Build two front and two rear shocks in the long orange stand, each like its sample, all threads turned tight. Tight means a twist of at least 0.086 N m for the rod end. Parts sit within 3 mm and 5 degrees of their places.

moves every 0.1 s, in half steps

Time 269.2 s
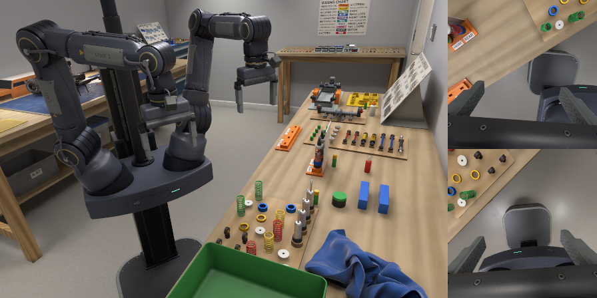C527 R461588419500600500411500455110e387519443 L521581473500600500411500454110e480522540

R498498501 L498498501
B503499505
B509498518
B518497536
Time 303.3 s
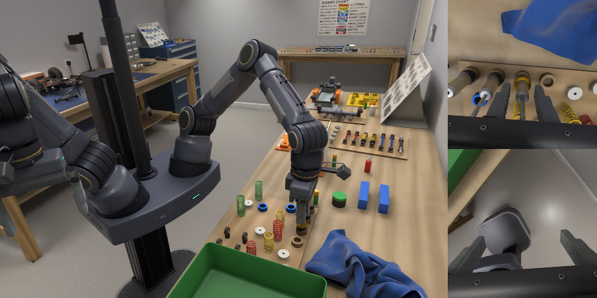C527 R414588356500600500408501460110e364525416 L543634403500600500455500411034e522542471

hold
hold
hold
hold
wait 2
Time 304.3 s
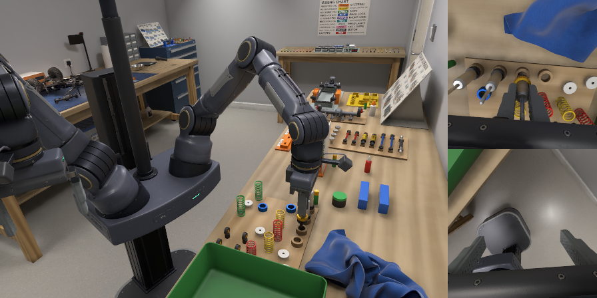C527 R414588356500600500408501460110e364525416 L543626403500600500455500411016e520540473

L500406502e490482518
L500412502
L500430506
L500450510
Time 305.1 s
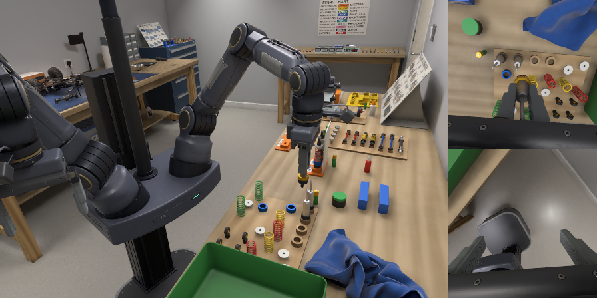C527 R414588356500600500408501460110e364524416 L545603414500600500455500411016e516531486

L516498606
L516500608
L516500608
L516498604
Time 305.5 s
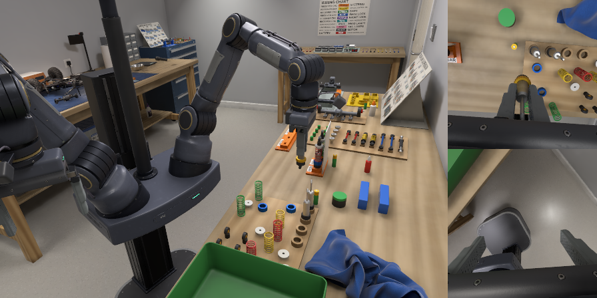C527 R414588356500600500408501460110e364524416 L549603438500600500455500411016e510526504

L518498606
L516498604
L516498604
L516498604
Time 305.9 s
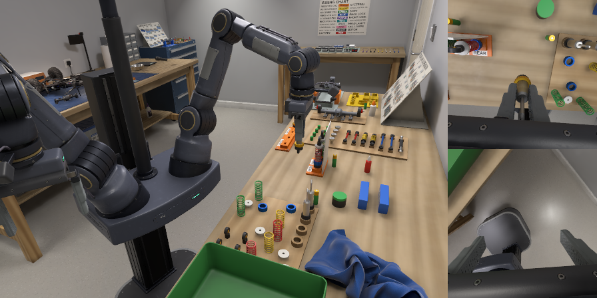C527 R414588356500600500408501460110e364524416 L553603461500600500455500411016e502522516

L516498604
L516498604500498500500
L516500606
L516498608
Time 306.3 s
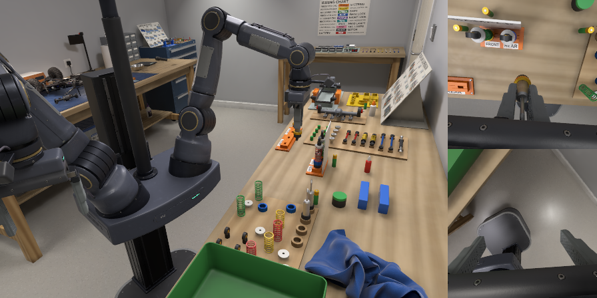C527 R414588356500600500408501460110e364524416 L557603484500600499456499410016e493521523

L516498606
L516498604
L516500604
L516498602
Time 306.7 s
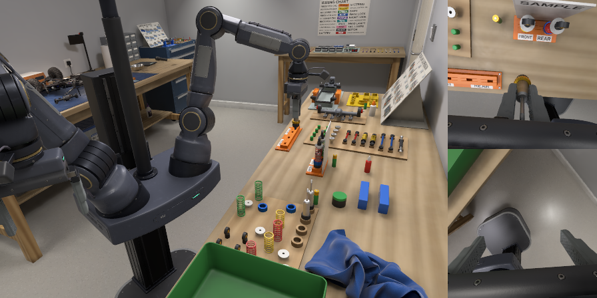C527 R414588356500600500408501460110e364524416 L561603507500600499456499410016e488520525

L516500606
L516500608
L516506604
L516512602
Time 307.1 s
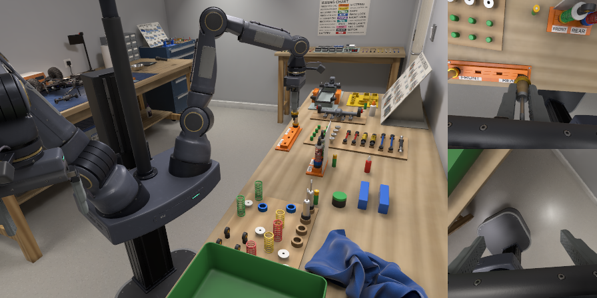C527 R414588356500600500408501460110e364524416 L564603530500600499456499410016e490520525

L516522602502498500500
L516532598
L514548586
L511564576
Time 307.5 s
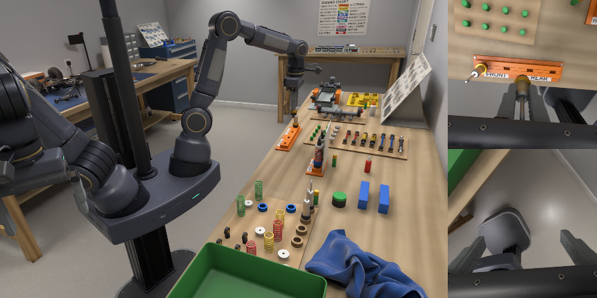C527 R414588356500600500408501460110e364524416 L568611552499600500456499410016e501524525

L507574554
L503574532
L502558514
L498536504
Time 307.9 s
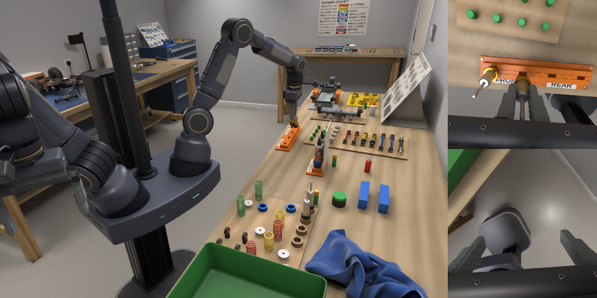C527 R414588356500600500408500460110e364524416 L570626560499600500456500410016e511529526

L498516498
hold
hold
hold
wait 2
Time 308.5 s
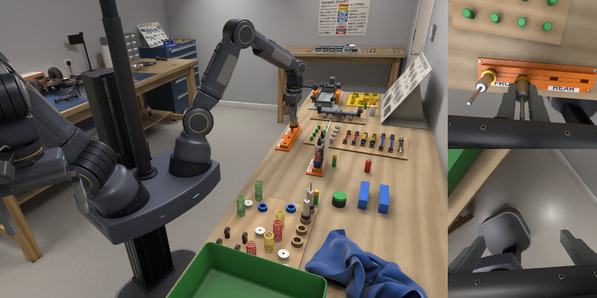C527 R414588356500600500408500460110e364524416 L570629560500600500456500410016e511530526

L496498498
hold
hold
hold
L498506500
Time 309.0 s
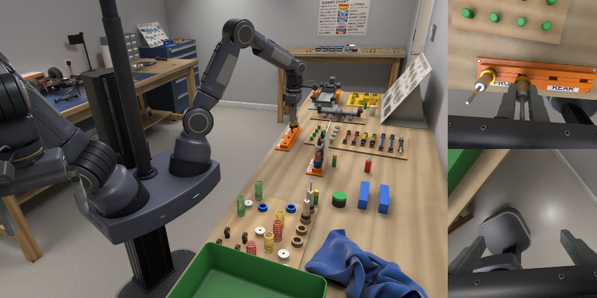C527 R414588356500600500408500460110e364524416 L569629560500600500456500410016e511530526

L498514500
L498518500
L500520500
L498516500
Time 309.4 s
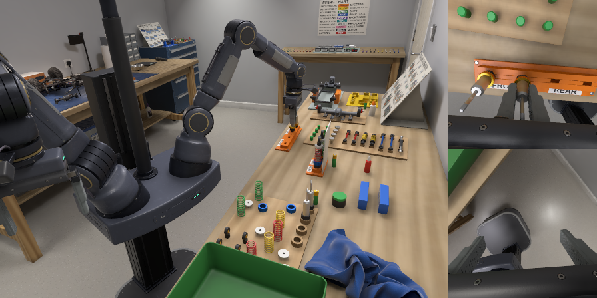C527 R414588356500600500408500460110e364524416 L569633560500600500456500410016e513531527

L498510500
hold
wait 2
L498498500500500500514
hold
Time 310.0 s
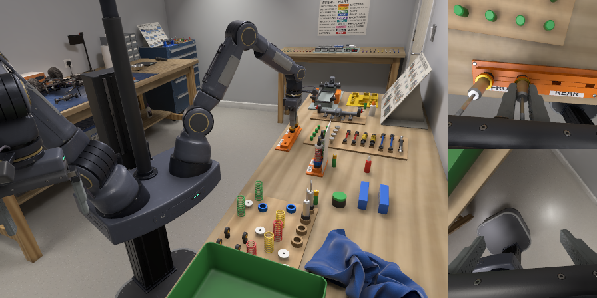C527 R414588356500600500408500460110e364524416 L569634560500600500456500410016e514531527

hold
hold
hold
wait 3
L498482500
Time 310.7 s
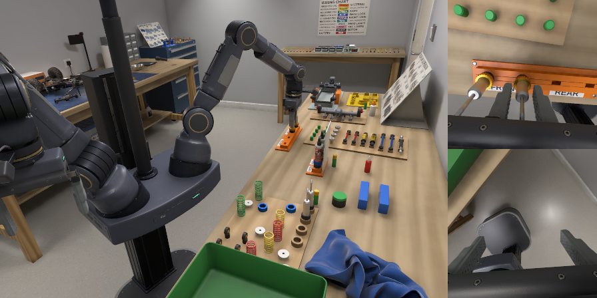C527 R414588356500600500408500460110e364524416 L569634560500600500456500410030e514531527

L498462500
L498440500
L498430500500500500509
L498438498
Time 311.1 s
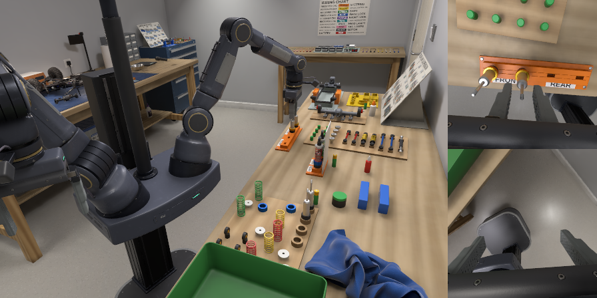C527 R414588356500600500408500460110e364524416 L569622559500600500456500410030e508528526

L496454492
L489470472
L479482448
L469492423
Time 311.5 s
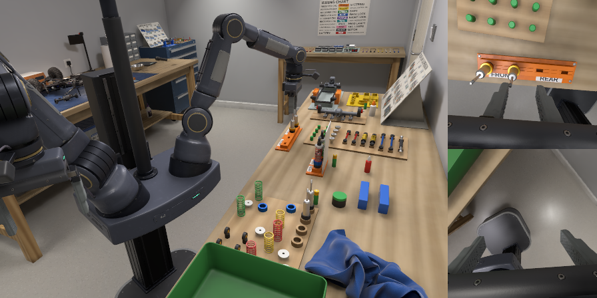C527 R414588356500600500408500460110e364524416 L567615553500600500456500410039e501524525

L464496409
L462498405
L462500405
L462500403498502500500
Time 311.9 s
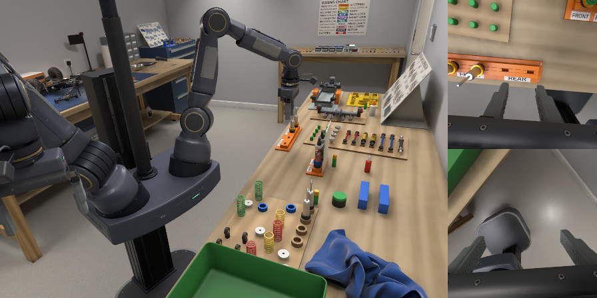C527 R414588356500600500408500460110e364524416 L559615533500600501456501410039e490520525

L462498401
L464498405
L464500405
L464500403
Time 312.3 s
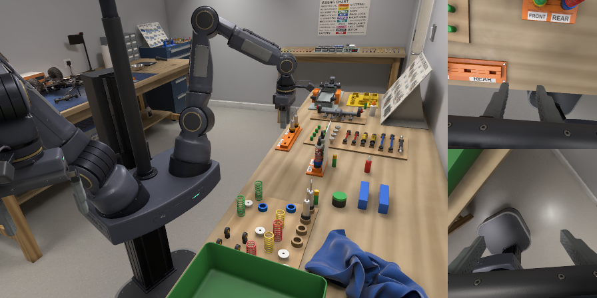C527 R414588356500600500408500460110e364524416 L551615511500600500456500410039e483519527

L464500405
L462500403
L462500403
L462498403
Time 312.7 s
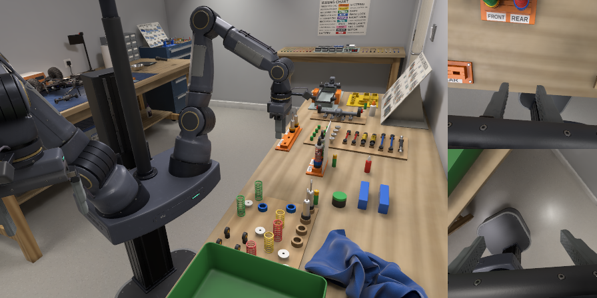C527 R414588356500600500408500460110e364524416 L543615490500600500456500410039e484520527

L462498401
L464500403
L464500405
L462498403
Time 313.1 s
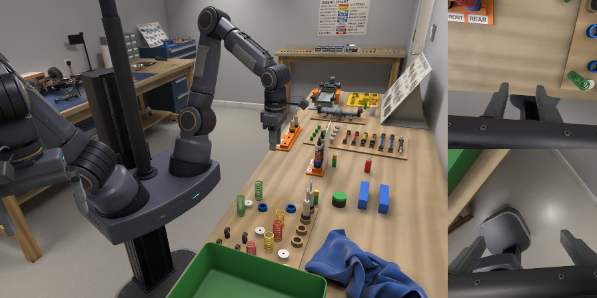C527 R414588356500600500408500460110e364524416 L535615468500600500456500410039e492520523

L462500403500502500500
L462502403
L464504405e553514449
L464512405
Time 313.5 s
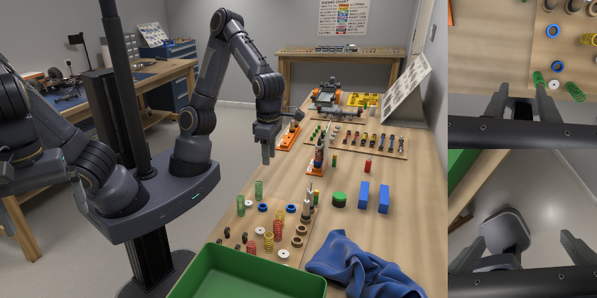C527 R414588356500600500408500460110e364524416 L526615446501600501455501411039e503523513

L466524413
L471538429
L481550450
L490544474
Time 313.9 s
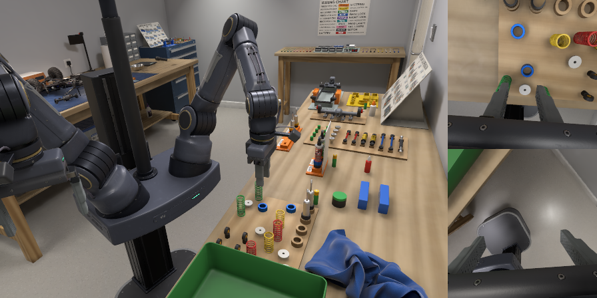C527 R414588356500600500408501460110e364524416 L520624430500600501455501411039e512527498

L494532490
L498514500
hold
hold
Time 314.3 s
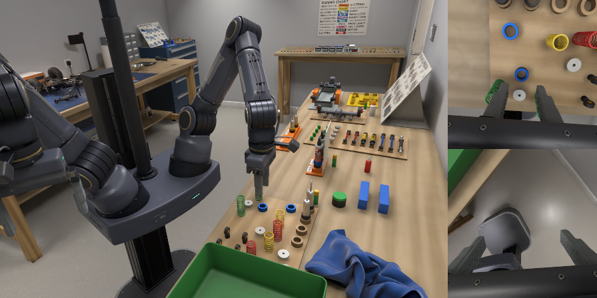C527 R414588356500600500408501460110e364524416 L520628429500600500455500411039e514528495

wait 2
L500500504
hold
L500500504
hold
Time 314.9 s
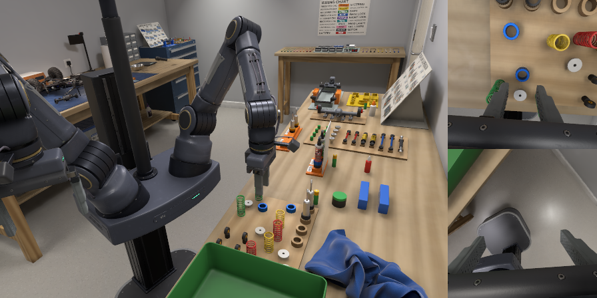C527 R414588356500600500408501460110e364524416 L520628429500600500455500411039e514528495

hold
hold
L500514502
L502534502
L502552502
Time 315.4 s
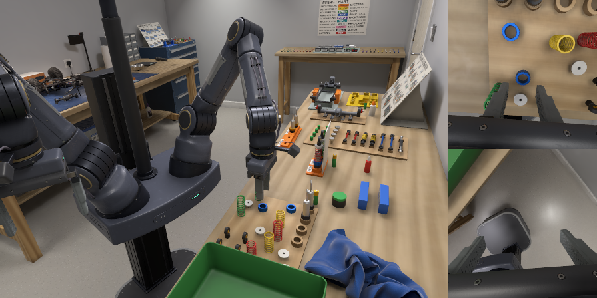C527 R414588356500600500408501460110e364524416 L520633429500600500455500411039e515529494

L498560500
L498556502
L498544502
L500526502
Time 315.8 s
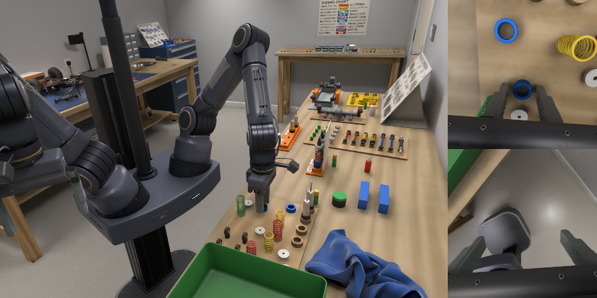C527 R414588356500600500408501460110e364524416 L520645429500600501455501411039e519533487

L500514502
hold
hold
L498498502498500500494
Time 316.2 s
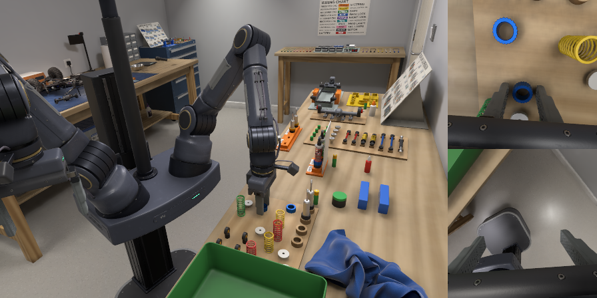C527 R414588356500600500408501460110e364524416 L520646429500600500455500411039e519534486

hold
L500498502500500500500
L500500502500500500494
L500500502
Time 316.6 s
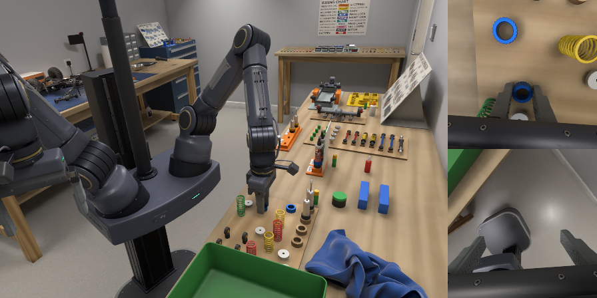C527 R414588356500600500408501460110e364524416 L520646429500600500455500411029e519534486

L500500502500500500494
hold
L500498502500500500494
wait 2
L498484502
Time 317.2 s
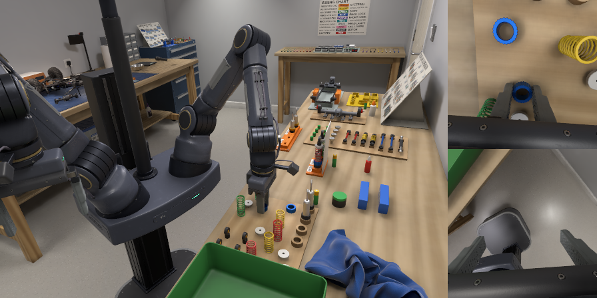C527 R414588356500600500408501460110e364524416 L520646429500600500455500411028e519534486

L498464502
L502440500
L506422498
L512410494
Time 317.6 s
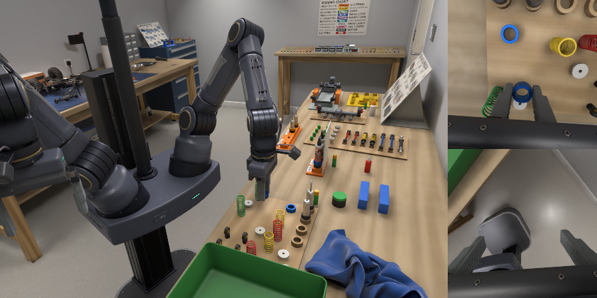C527 R414588356500600500408501460110e364524416 L521631429500600500455500411028e515530492

L520406488
L536418481
L551438473
L567460465e528520477
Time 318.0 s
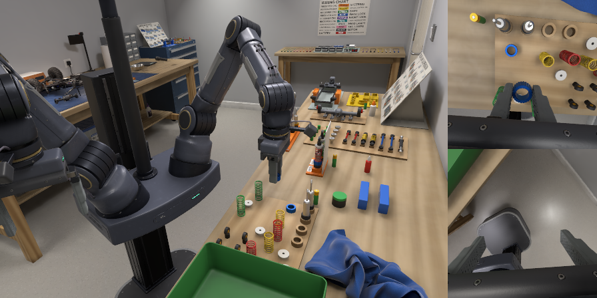C527 R414588356500600500408501460110e364524416 L531615423500600500455500411028e513528495

L577482459
L577496461
L567500465
L548500477
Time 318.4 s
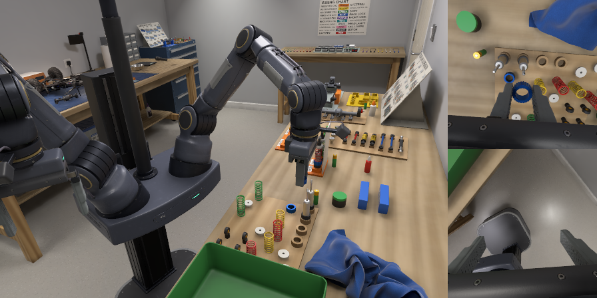C527 R414588356500600500408501460110e364524416 L546614415500600500455500411028e521534487

L530498485
L514498494
hold
hold
hold
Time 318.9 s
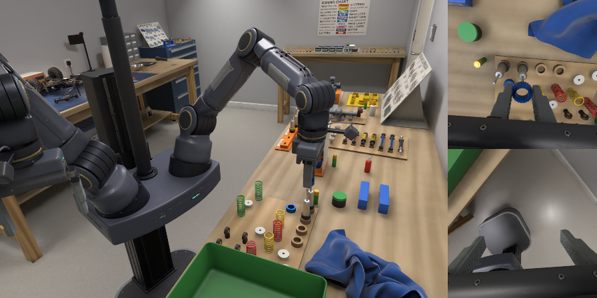C527 R414588356500600500408501460110e364524416 L549614413500600500455500411028e522536485

L498514502
L496532502
L498546502
L500550502
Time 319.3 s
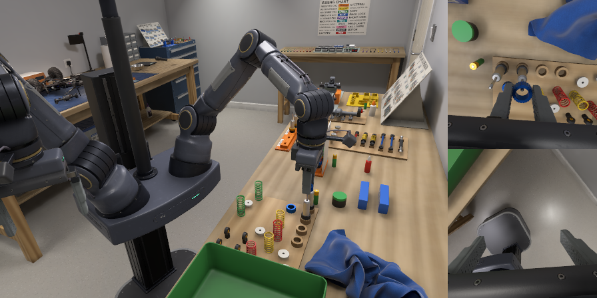C527 R414588356500600500408501460110e364524416 L549620413500600500455500411028e523538484

L498546502
L498536502
L500532502
L500534502
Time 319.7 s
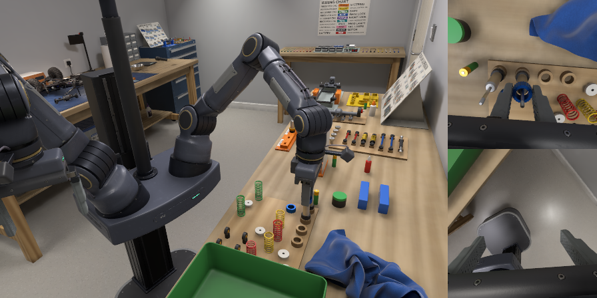C527 R414588356500600500408501460110e364524416 L549629413500600500455500411028e525540482

L498540502
L498544502
L500532502
L500518502
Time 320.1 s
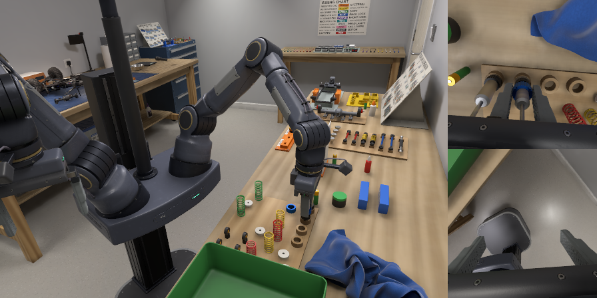C527 R414588356500600500408501460110e364524416 L549638413500600500455500411027e527543480

hold
hold
hold
L500500502500500500510
L500500502500500500507
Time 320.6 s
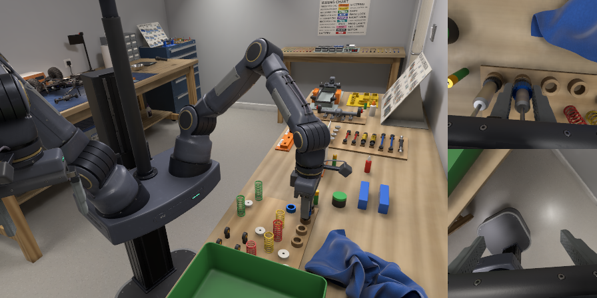C527 R414588356500600500408501460110e364524416 L549639413500600500455500411027e527543479

hold
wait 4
L498498502
hold
hold
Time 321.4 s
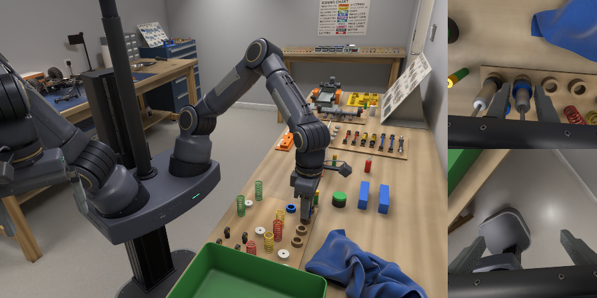C527 R414588356500600500408501460110e364524416 L549639413500600500455500411034e527543479

hold
L500484502
L500472502
L498474502
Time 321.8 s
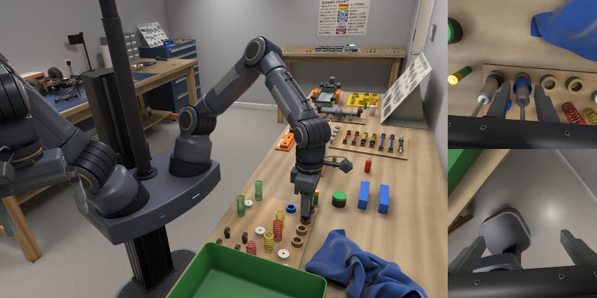C527 R414588356500600500408501460110e364524416 L549636413500600500455500411034e527542480

L498482502e502500506
L500490500
hold
hold
L498498502500500500465
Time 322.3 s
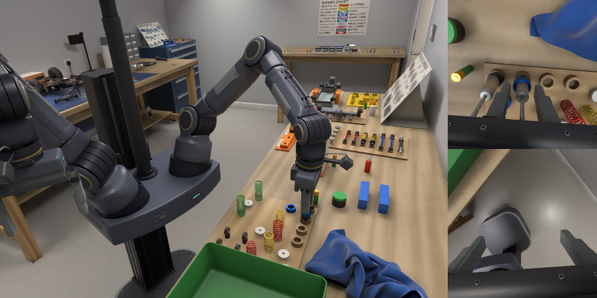C527 R414588356500600500408501460110e364524416 L549634413500600500455500411034e527542481

hold
hold
hold
hold
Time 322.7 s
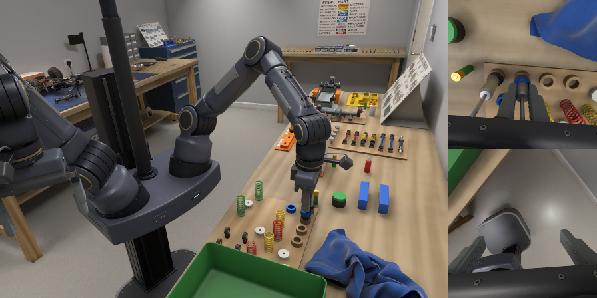C527 R414588356500600500408501460110e364524416 L548634413500600500455500411016e527542481

hold
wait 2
L500482502
L500460502
L500434502
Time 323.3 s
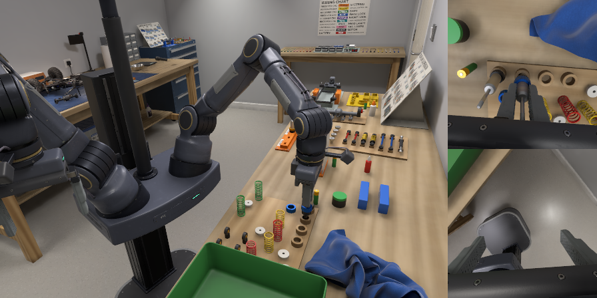C527 R414588356500600500408501460110e364524416 L549628413500600500455500411016e526541482

L498416502
L498408502
L500408502
L500426504
